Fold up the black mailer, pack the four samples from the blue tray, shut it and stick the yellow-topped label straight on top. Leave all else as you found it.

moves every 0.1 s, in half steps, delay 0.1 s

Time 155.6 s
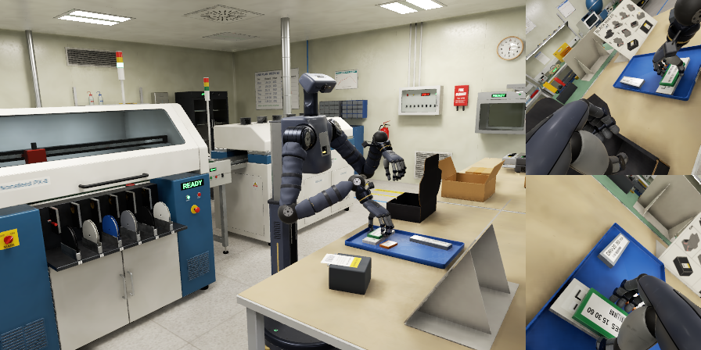C511 R620640630499600500574501433054t515512625i521581625m504581625r488581621l473578609e527621644 L655598700504599487472513595030t515476624i521431625m504430625r488431622l472428609e647606789

Rt500497500
Rl500502500
R500498500l500502500
R500472500
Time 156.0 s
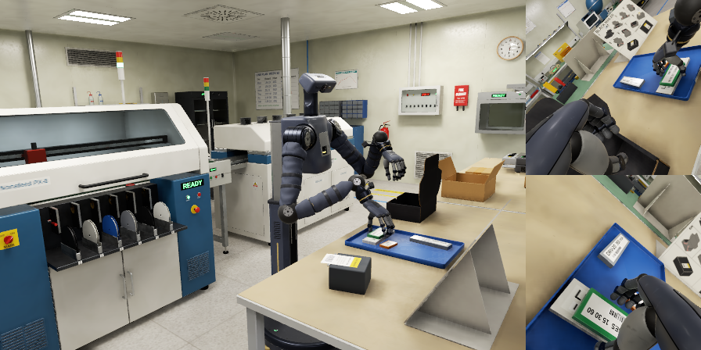C511 R620640630499600500574501433065t515507625i521587625m504586625r488587621l473588609e527621644 L655598700504599487472513595030t515476624i521431625m504430625r488431622l472428609e647606789

R505438498500496500500
R531442483500472500500
R561468463500444500500
R578488450502428501500
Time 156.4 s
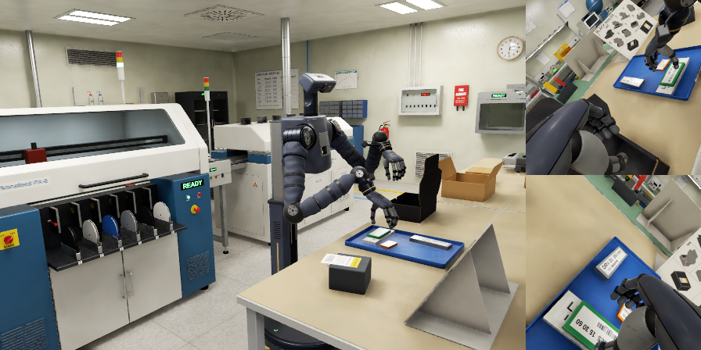C511 R625630628499600500583501445065t515507625i521587625m504586625r488587621l473589609e532619639 L655598700504599487472514595030t515476624i521431625m504430625r488431622l472428609e647606789

R582498446502424501500
R584500446501422498500
R583500448501422498500
R583498448501424498500
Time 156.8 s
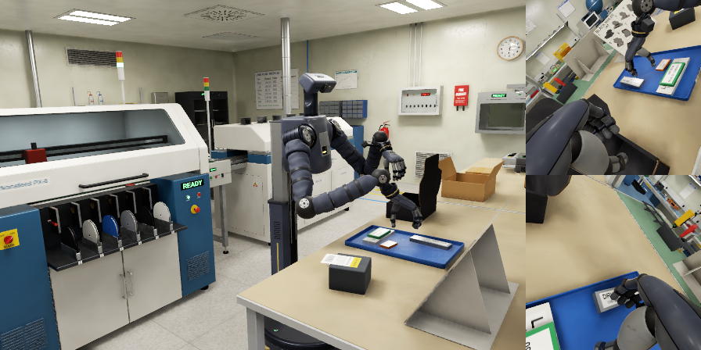C511 R643629617498600500600502500065t515507625i521587625m504586625r488587621l473589609e544609623 L655598699504599487472514595030t515476624i521431625m504430625r488431622l472428609e647606789

R581500448501426498500
R572502453501434498500
R562500461501444498500
R555498467499448497500
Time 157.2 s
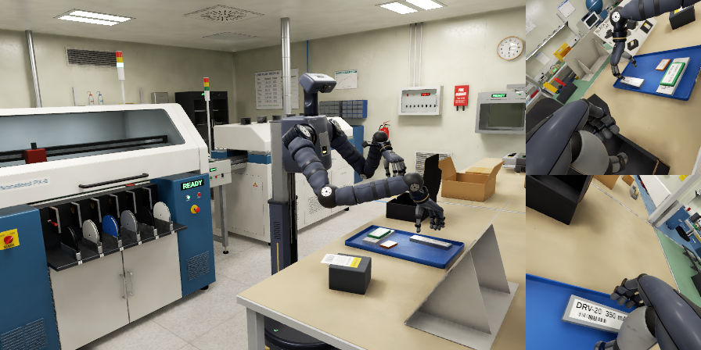C511 R660629606498600500586502550065t515507625i521587625m504586625r488587621l473589609e565597616 L655598699504599487472513595030t515476624i521431625m504430625r488431622l472428609e647606789

R538498477499462497500
R517500492
hold
hold
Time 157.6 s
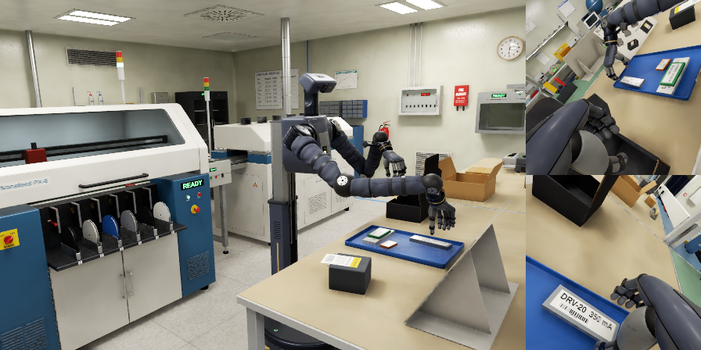C511 R667629602499600500573501568065t515507625i521587625m504586625r488587621l473589609e581587617 L655598700504599487472513595030t515476624i521431625m504430625r488431622l472428609e647606789

hold
R500504500i500499500m500499500r500499500l500501500
R502526501t501502500r500497500l500497500
R502548501t501507500i500496500m500498500l500497500
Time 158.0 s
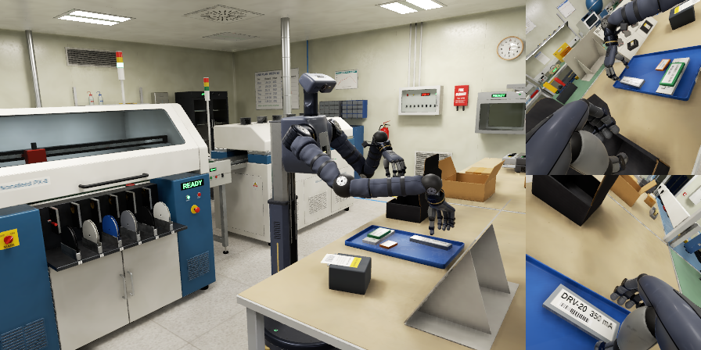C511 R666630602499600499574501568064t515507625i521586625m504586625r488587621l473589609e580587617 L655598700504599487472514595030t515476624i521431625m504430625r488431622l472428609e647606789

R501550503500502500500t500501500i500499500m500499500
R501542503t500507500i500495500m500497500l499502499
R500536500t500499500i501500500m500499500l499502499
R500530500l499504499
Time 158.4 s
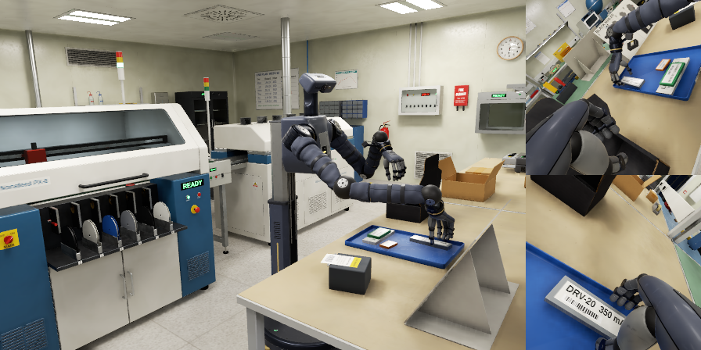C511 R667640602499600499574501567056t515512625i521582625m504584625r488585621l474583611e581589619 L655598699504599487472513595030t515476624i521431625m504430625r488431622l472428609e647606789

R499516502i500502500
R499506502
Rl499503499
R503504503
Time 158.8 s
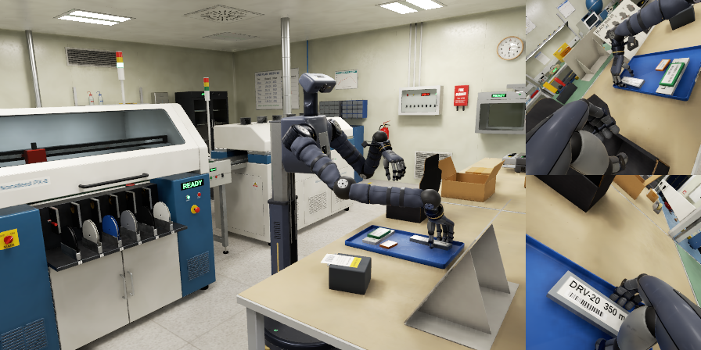C511 R666643602500600499574501567058t515510625i521584625m504582625r488585621l473584611e582590620 L654598699504599487472514595030t515476624i521431625m504430625r488431622l472428609e647606789

Rt500504500i500496500m500497501r500496500
Rt500505500i500495500m500496500r500495500l499502498
Ri500495500m500495500r500495500
Rt500504500i500495500m500495500r500495500
R498502499t500504500i500495500m500495500r500495500l500497500
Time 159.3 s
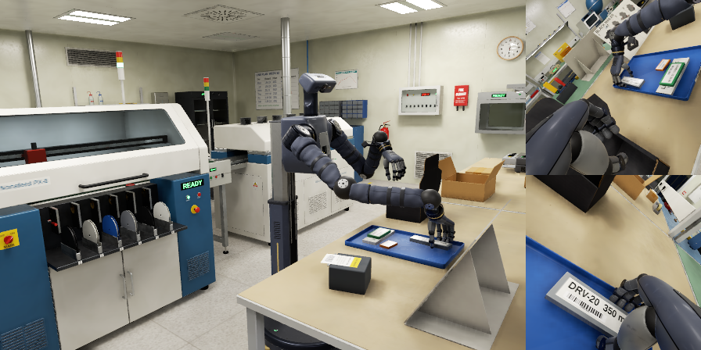C511 R667643603500600500574500567050t515514625i521580625m504578625r488580621l473584610e582590620 L655598700504599487472514595030t515476624i521431625m504430625r488431622l472428609e647606789

Rt500504500i500495500m500495500r500495500l500494500
Rt500504500i500495500m501500500r500495500
Rt500499500i500495500r500495500l500495500
Ri500495500m500501500r499500500l500495500
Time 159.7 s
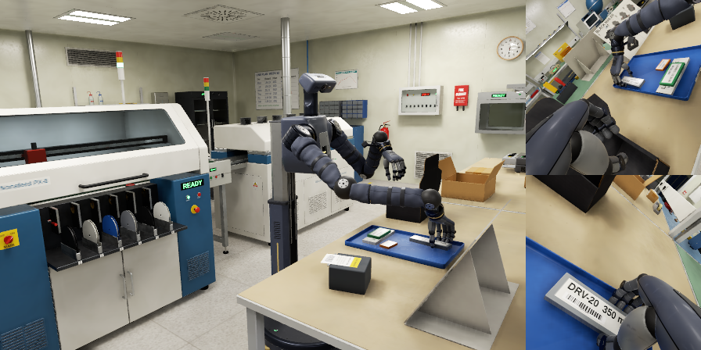C511 R667643603500600499574500567043t515517625i521576625m504574625r488574622l473579609e582590620 L655598700504599487472514595030t515476624i521431625m504430625r488431622l472428609e647606789

Ri500495500r500501500l500495500
Ri500494500l500495500
R497504497t500506499i500497499m500499499r500499500l500496500
Rt500513498i500495499m500497499
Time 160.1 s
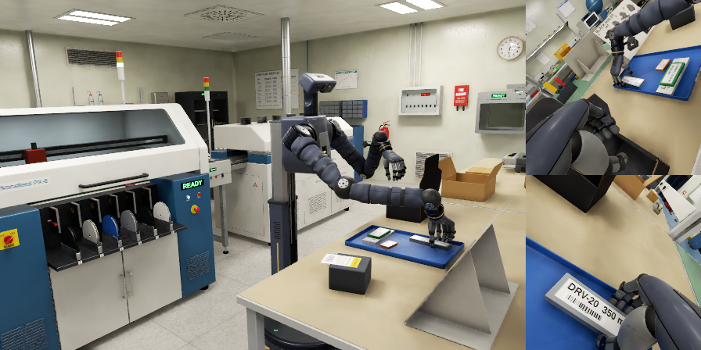C511 R667643603500600499574501567044t515515625i521573626m504575625r487574622l473573609e582590620 L655598700504599487472514595030t515476624i521431625m504430625r488431622l472428609e647606789

Rt501519497i500492498m500495499r500498499
R498500499i500490498r501497499
R498480499t501517497i499488498m500495499l500498500
R500456500
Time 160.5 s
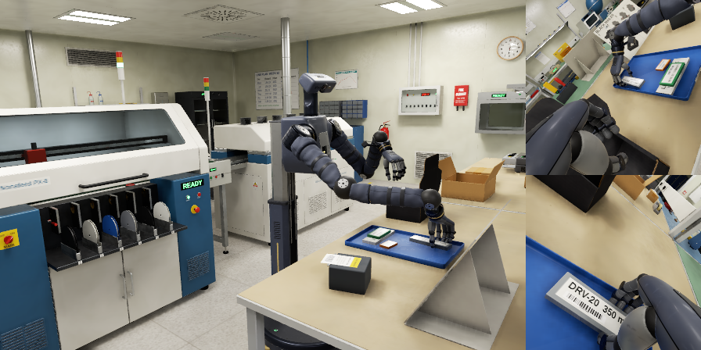C511 R667643603500600499574501567040t516518624i521573625m504574625r487574621l473571609e582590620 L655598700504599487472514595030t515476624i521431625m504430625r488431622l472428609e647606789

R503440499r500498500
R502442501
R499466502
R499488502
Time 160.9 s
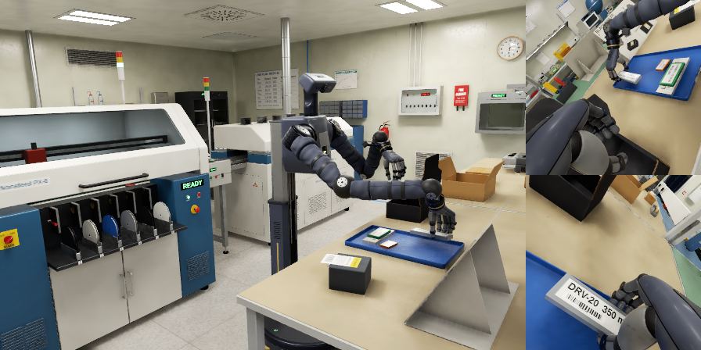C511 R667632602499600499574501567040t516518624i521573626m504573625r488573621l473569609e581588618 L655598699504599487472513595030t515476624i521431625m504430625r488431622l472428609e647606789

R500498500
hold
R497500503500502500500
R474500511500520500500
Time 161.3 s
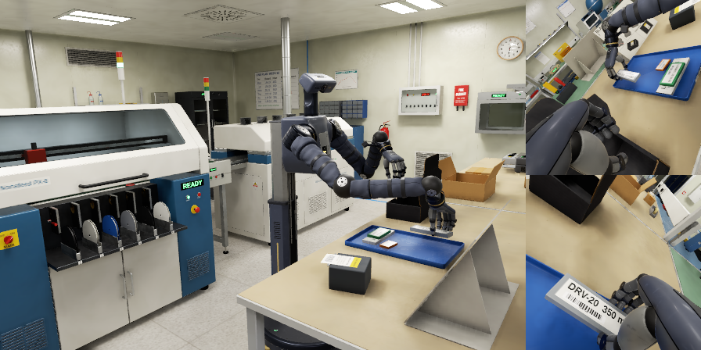C511 R667631602499600499574501567040t516518624i521573626m504573625r488573621l473569609e581588617 L655598699504599487472513595030t515476624i521431625m504430625r488431622l472428609e647606789

R450500520500540500500
R435500525500550500500
R426498531500558500500
R421498538500566500500
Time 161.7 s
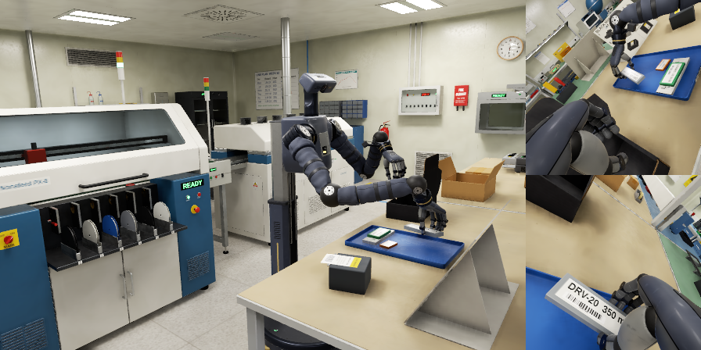C511 R658631606499600499589501546040t516518624i521573626m504573625r488573621l473569609e565598616 L655598699504599487472513595030t515476624i521431625m504430625r488431622l472428609e647606789

R420498540502568501500e393542522
R420498540503568499500e408538533
R418498539500568500500e418536539
R418498539500568500500
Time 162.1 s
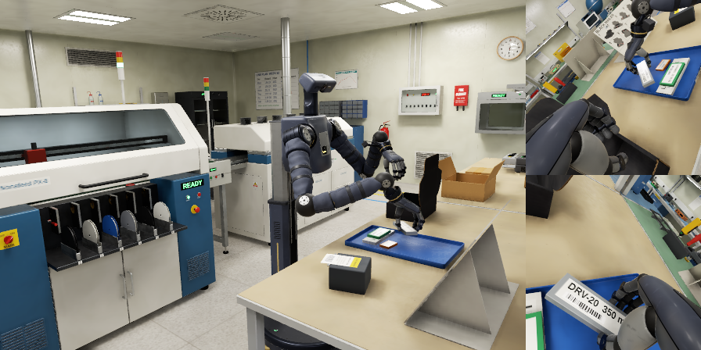C511 R640631614499600500600501497040t516518624i521573626m504573625r488573621l473569609e541607620 L655598700504599487472513595030t515476624i521431625m504430625r488431622l472428609e647605789

R418498539502568501500
R423504537501566503500
R437514530501556503500
R454522522501540503500t499517497
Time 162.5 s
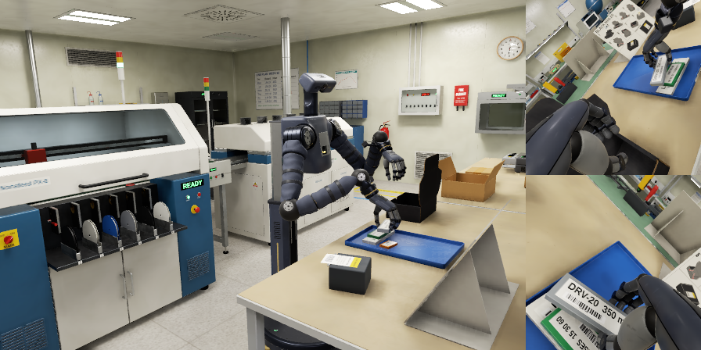C511 R622631622500600500585500448040t516518624i521573626m504573625r488573621l473569609e527614631 L655598700504599487472513595030t515476624i521431625m504430625r488431622l472428609e647605789

R476526511501520503500
R494524504
R500516500
hold
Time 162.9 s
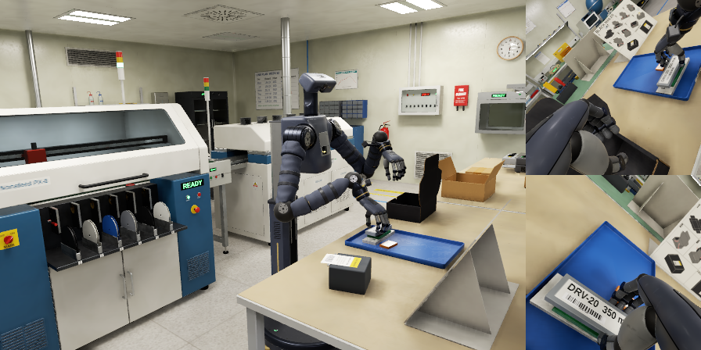C511 R615636625499600501574501433040t515518625i521573626m504573625r488573622l473569609e522617638 L655598700504599487472513595030t515476624i521431625m504430625r488431622l472428609e647605789

hold
Rt501516497i500490498
Rt500507499i500496499m500498500r500499500
Rt500499500i500501500m500501500r500501500
Rt500498500i500502500m500502500r500502500l500502500
Rt500498500i500503500m500503500r500503500l500504500
Rt500497500i500504500m500504500r500504500l500505500
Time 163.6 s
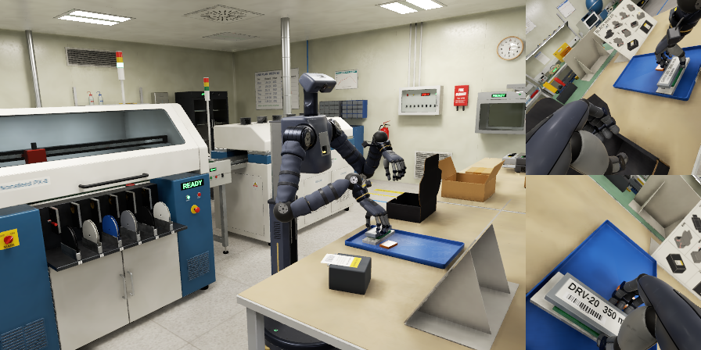C511 R615637625499600501574501433044t515516625i521575626m504575625r488575622l473570609e522617638 L655598700504599487472513595030t515476624i521431625m504430625r488431622l472428609e647605789

Rt500492500i500510500m500509500r500510500l500515500
Rt500485500i500517500m500516500r500516500l500519499
Rt500484500i500517500m500517500r500517500l500518497
Rr500512500
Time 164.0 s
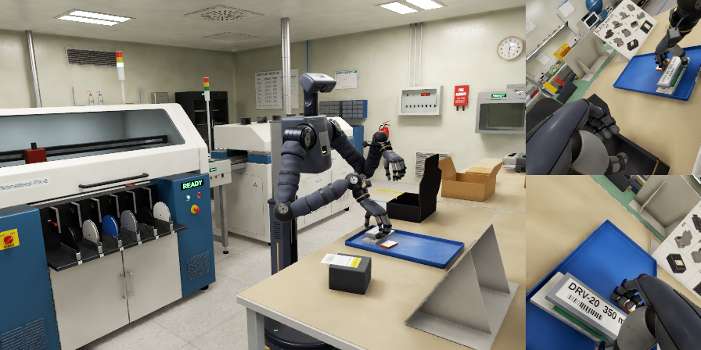C511 R615637625499600501574501433070t515504625i521590626m504589625r487589622l473589609e522617638 L655598700504599487472513595030t515476624i521431625m504430625r488431622l472428609e647605789

Rl500505498
Rt500499500
hold
R501478498498494499500l500501500
R502450494498486499500
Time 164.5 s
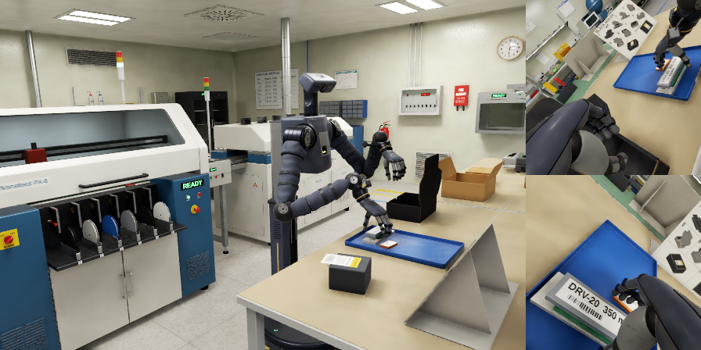C511 R615637625499600501574501433085t515496625i521596626m504596625r487597622l473596606e522617638 L655598700504599487472513595030t515476624i521431625m504430625r488431622l472428609e647605789

R506452485500466500500
R508476475502444501500
R509494469502432501500
R508498466500428500500
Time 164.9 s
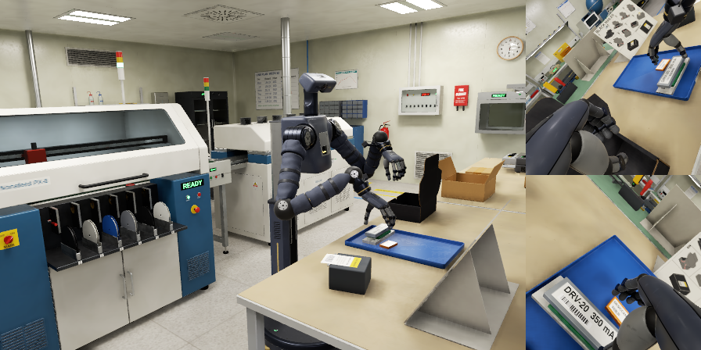C511 R617629622499600500589501454085t515496625i521596626m504596625r487597622l473597606e521612629 L655598700504599487472514595030t515476624i521431625m504430625r488431622l472428609e647605789

R510500467501428498500
R509502469503428499500e501454452
R509500469501428498500e517464460
R511500468501428498500e532472466
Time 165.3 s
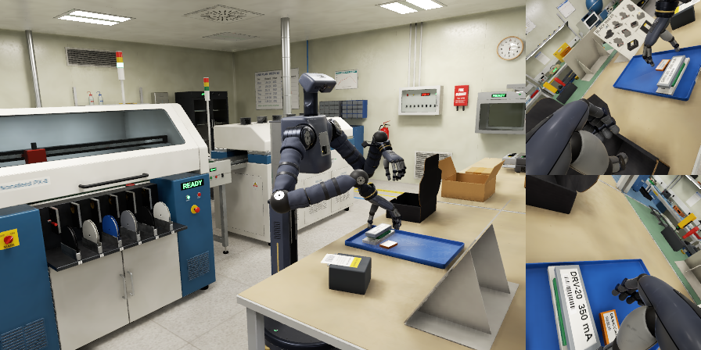C511 R619629615498600500600502507085t515496625i521596626m504596625r487597622l473597606e519600617 L655598700504599487472514595030t515476624i521431625m504430625r488431622l472428609e647605789

R510502467501428498500e547478470
R510502467501428498500e556484476
R507500479500450500500
R503498493500480500500
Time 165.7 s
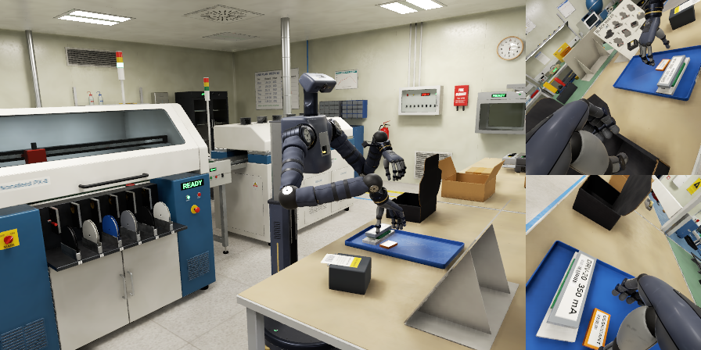C511 R621629608499600499581501559085t515496625i521596626m504596625r487597622l473597606e528595610 L655598699504599487472514595030t515476624i521431625m504430625r488431622l472428609e647605789

R500500500500496500500
hold
hold
R500518500
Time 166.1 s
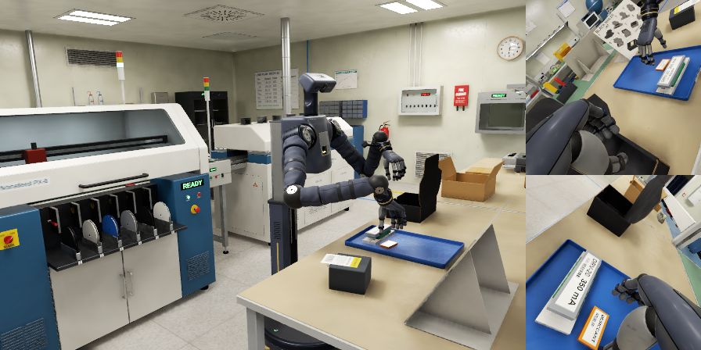C511 R621629607500600500575501566085t515496625i521596626m504596625r487597622l473597606e531595609 L655598700504599487472514595030t515476624i521431625m504430625r488431622l472428609e647605789

R500544500
R497552501
R497546501
R499538502
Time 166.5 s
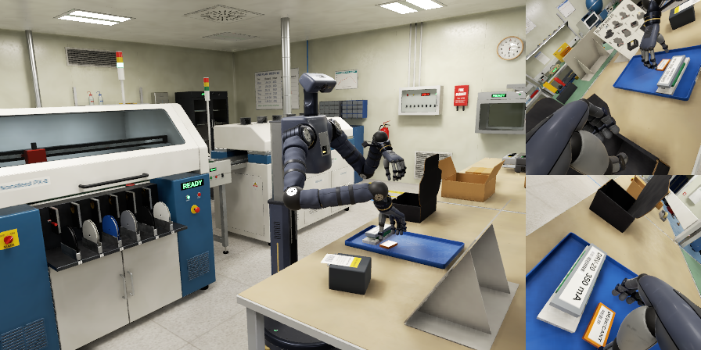C511 R621636607499600500575501566085t515496625i521596626m504596625r487597622l473597606e531597611 L655598700504599487472513595030t515476624i521431625m504430625r488431622l472428609e647605789

R500534500
R500522500
hold
hold
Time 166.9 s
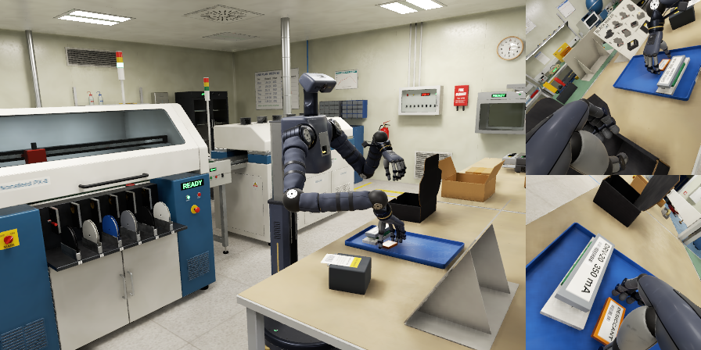C511 R621643607500600500575501566085t515496625i521596626m504596625r487597622l473597606e531599613 L655598700504599487472513595030t515476624i521431625m504430625r488431622l472428609e647605789

Rt500504500i500496500m500494501r500496500l500496502
hold
Rr500496500l500496502
Rt500503500i500497500m500495500r500496500l500496502
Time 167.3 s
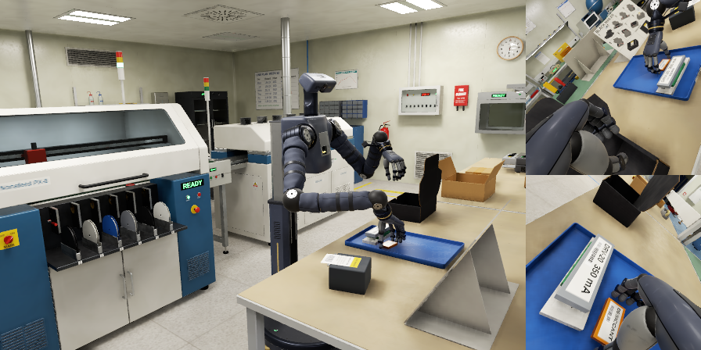C511 R621643607500600500575500566078t515500625i521593626m504593625r488594622l473594608e531599613 L655598700504599487472514595030t515476624i521431625m504430625r488431622l472428609e647605789

Rt500503500i500497500m500495500r500496500l500495501
Rt500503500i500497500m500495500r500496500l500496501
Rt500503500i500497500m500495500r500496500l500495500
Rt500503500i500497500m500495500r500496500l500495500
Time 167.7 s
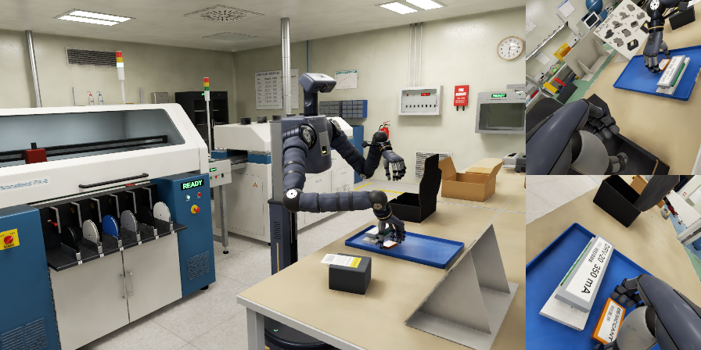C511 R621643607500600500575500566071t515503625i521589626m504589625r488589622l473588609e531599613 L655598700504599487472514595030t515476624i521431625m504430625r488431622l472428609e647605789

Rt500503500i500497500m500495500r500495500l500495500
Rt500503500i500496500m500495500r500495500l499495500
Rt500503500m500495500r500495500l499495500
Rt500499500i500496500m500495500r500495500l500495500
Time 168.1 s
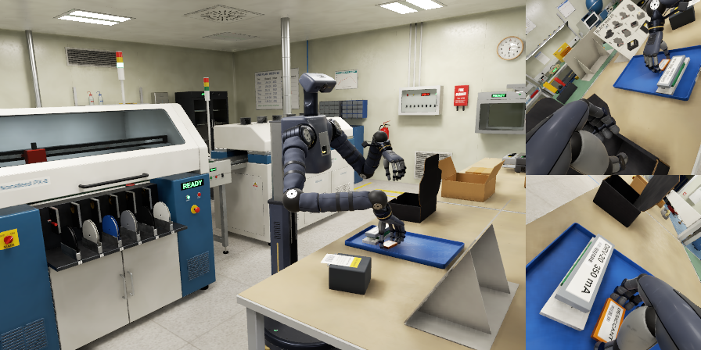C511 R621643607500600500575500566064t515506625i521586626m504584625r488583622l472580609e531599613 L655598700504599487472514595030t515476624i521431625m504430625r488431622l472428609e647605789

Ri500496500m500501500r500501500l500495500
Ri500496500m500501500r500501500l500495500
Rt500499500i500496500l500495500
Rl500495500
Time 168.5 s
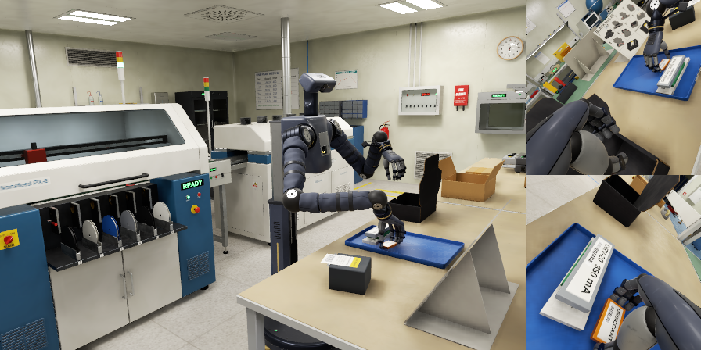C511 R621643607500600500575500566064t515504625i520584626m504584625r487583622l472574609e531599613 L655598700504599487472514595030t515476624i521431625m504430625r488431622l472428609e647605789

Ri501495500l500495500
Rl500495500
Ri500495500l500495500
Rt500505500i500498500m500499500r500499500l500512500
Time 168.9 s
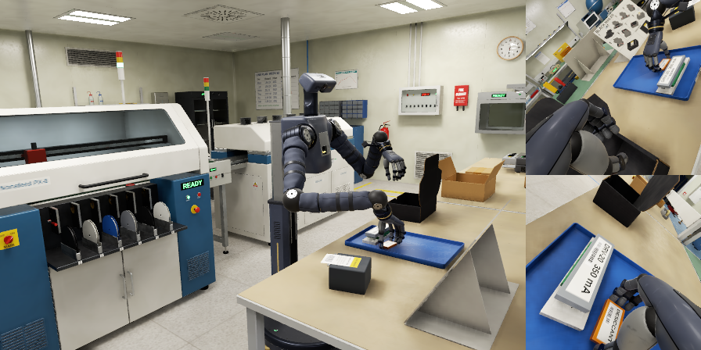C511 R621643607500600500575500566065t515503625i521582626m504584625r487583622l472567609e531599613 L655598700504599487472514595030t515476624i521431625m504430625r488431622l472428609e647605789

Rt500512500i500495500m500497500
Rt501518499i500492499m500495499r500498499
R498494499i500491499r500498499
R500466500t501518499i499487498m500493499r500497500l500498500
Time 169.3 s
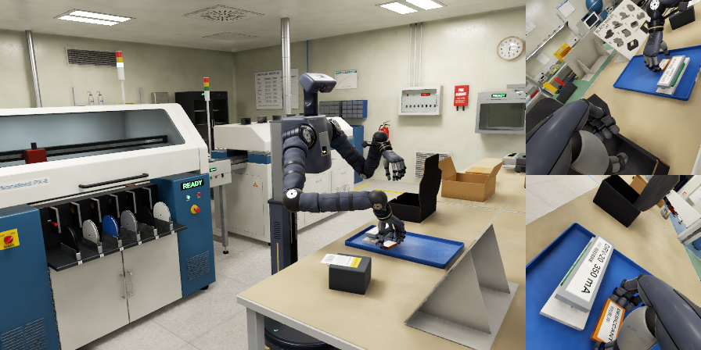C511 R621643607500600500575500566061t515507624i521582626m504582625r487582621l472580609e531599613 L655598700504599487472514595030t515476624i521431625m504430625r488431622l472428609e647605789

R500438500l500497500
R500428500
R500438500i500488499
R500466500
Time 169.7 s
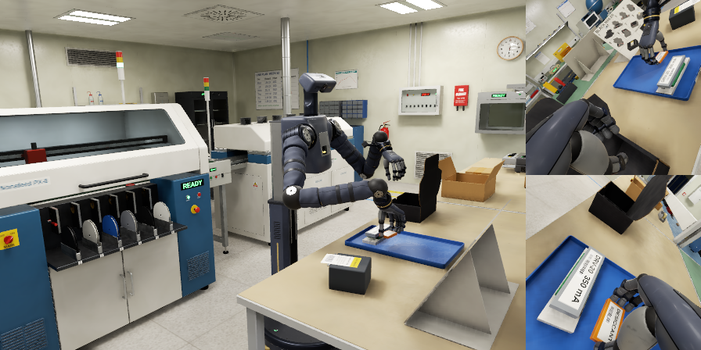C511 R621630607500600499575501566060t515506625i521581625m503581625r487581622l472577609e530596610 L655598700504599487472513595030t515476624i521431625m504430625r488431622l472428609e647605789

R500492500
hold
hold
R496498550500494500500
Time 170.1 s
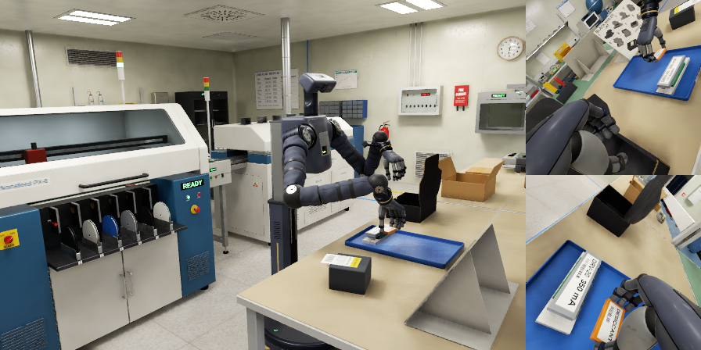C511 R621628607499600499575501566060t515506625i521581625m503581625r487581622l472577609e531594609 L655598699504599487472513595030t515476624i521431625m504430625r488431622l472428609e647605789

R491498598500486500500
R488504610500484500500
R491512594500486500500
R494524554
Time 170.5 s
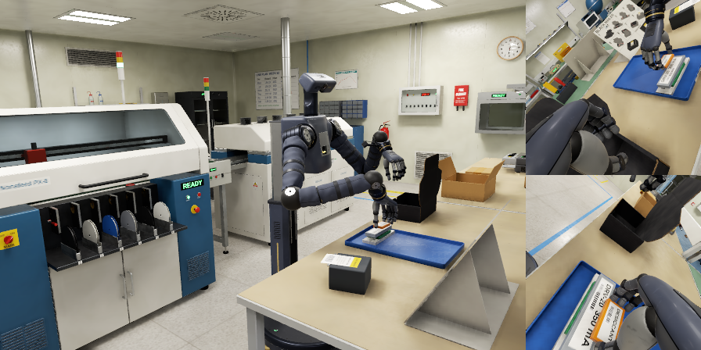C511 R619629626500600499569501572060t515506625i521581625m503581625r487581622l472577609e529597611 L655598700504599487472514595030t515476624i521431625m504430625r488431622l472428609e647605789

R497530516502496501500
R500520500
R500506500
hold
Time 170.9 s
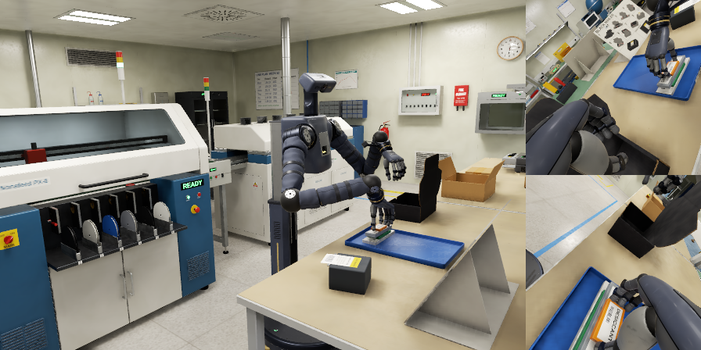C511 R619633631499600500567501574060t515506625i521581625m503581625r487581622l472577609e528599613 L655598699504599487472513595030t515476624i521431625m504430625r488431622l472428609e647605789

hold
Rt500514499i500491499m501496499
Rt500505500i500497500m500499500r500499500
Rt500499500i500501500m500501500r500501500l500501500
Rt500498500i500502500m500502500r500503500l500503500
Rt500498500i500504500m500504500r500504500l500504500
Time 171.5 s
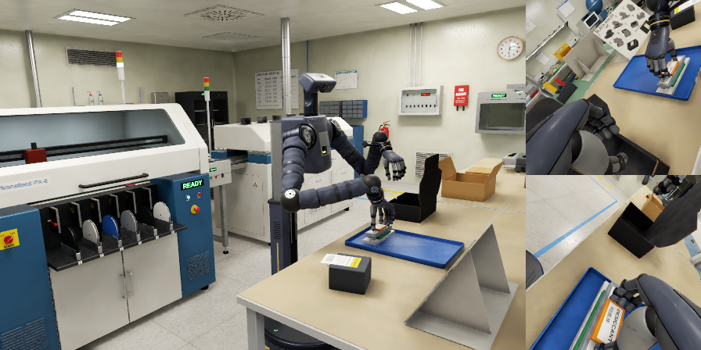C511 R619633631499600500567501574062t515504624i521581625m504582625r487581622l472577609e528599613 L655598699504599487472513595030t515476624i521431625m504430625r488431622l472428609e647605789

Rt500497500i500505500m500505500r500505500l500505500
Rt500494500i500513500m500512500r500511500l500512499
Rt500497500i500513500m500512500l500511499
Rt500499500m500510500
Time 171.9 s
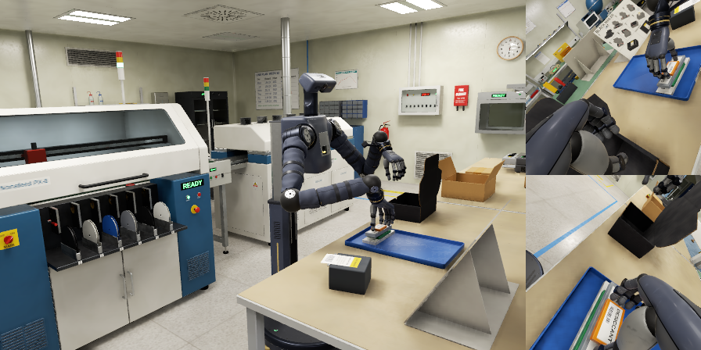C511 R619633631499600500567501574073t515500624i521589626m504588625r487588622l472586609e528599613 L655598700504599487472513595030t515476624i521431625m504430625r488431622l472428609e647605789

Rt500502500i499500500m500506500l500504499
Ri500497500
Rt500501500i500497500m500501500
R500498500500504500500m501499501
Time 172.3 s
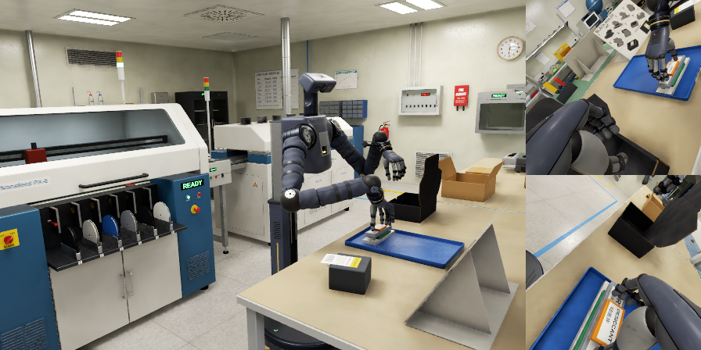C511 R619633631499600500567501574081t515500624i521594626m504598625r487594622l473593608e528599613 L655598700504599487472513595030t515476624i521431625m504430625r488431622l472428609e647605789

R500484500500516500500
R502472501500532500500m500497500
R502476501498550499500m500497500
R502488501500564500500m500497500e470514520
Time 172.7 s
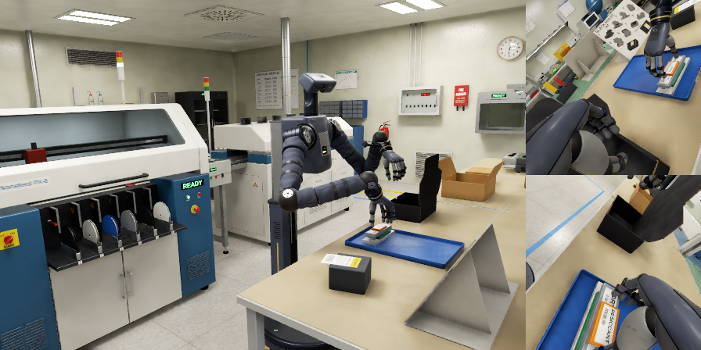C511 R619629631499600500579501561079t515500624i521593625m504596625r487594622l473593608e526599613 L655598699504599487472513595030t515476624i521431625m504430625r488431622l472428609e647605789

R502496501500570500500m500498500e474524530
R502500501500574500500
R502500501500576500500
R504502502500576500500
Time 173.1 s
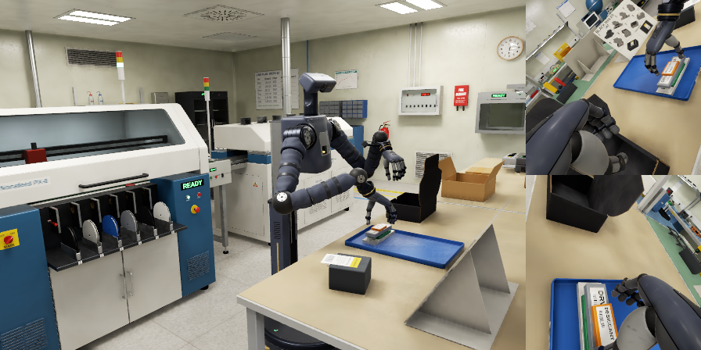C511 R619629631499600500599501511078t515500624i521593625m504593625r487594622l473593608e521603619 L655598699504599487472513595030t515476624i521431625m504430625r488431622l472428609e647605789

R504502500499576502500e524552556
R502502501499576502500
R504502502497576501500
R504504502497570501500
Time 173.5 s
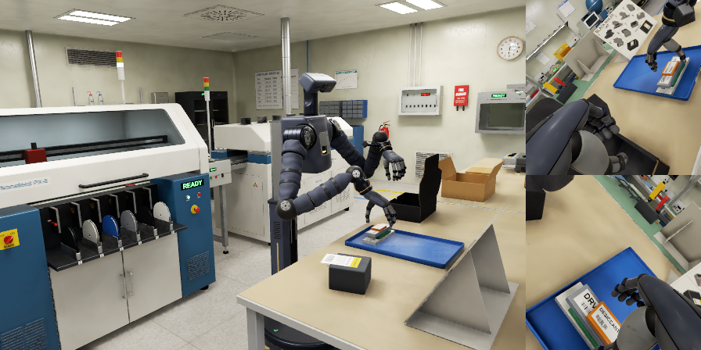C511 R620629630500600501589501455078t515500624i521593625m504593625r487594622l473593608e524613630 L655598700504599487472513595030t515476624i521431625m504430625r488431622l472428609e647605789

R501520503499542502500
R501542503499514502500
R500550500
R500546500
